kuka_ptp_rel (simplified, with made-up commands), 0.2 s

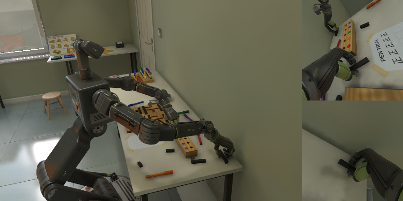R joints 55 79 -68 78 66 -42 34, 498 -588 17, 2 0 -100, 91 -41 2, 26, tips 15 26 124, 24 67 125, 6 68 125, -10 40 66, -21 39 59. L joints 73 -4 -88 69 85 -50 -20, 434 -209 17, 0 -2 -100, -3 100 -2, 27, tips 15 -26 124, 24 -67 126, 7 -67 125, -10 -40 66, -21 -39 59. Torso joints 325. Base. Camera -311 -1300 832, 45 79 -42, 85 -52 -7

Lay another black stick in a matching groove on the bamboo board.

R: PTP_REL {A1 -0.01, A2 0.05, A3 0.00, A4 0.09, A5 -0.04, A6 0.00, A7 0.07}
R: GRIP(17.1)
R: SET_thumb({thumb_x 0.1, thumb_y 1.2, thumb_z -0.1})
R: SET_index({index_x -0.5, index_y -2.5, index_z 0.0})
R: SET_middle({middle_x 0.0, middle_y -2.5, middle_z 0.0})
L: PTP_REL {A1 0.02, A2 0.12, A3 0.03, A4 0.21, A5 -0.07, A6 -0.03, A7 0.11}
L: GRIP(16.1)
L: SET_thumb({thumb_x 0.1, thumb_y -3.0, thumb_z 0.0})
L: SET_index({index_x 0.0, index_y 3.0, index_z 0.0})
L: SET_middle({middle_x 0.0, middle_y 2.0, middle_z 0.5})
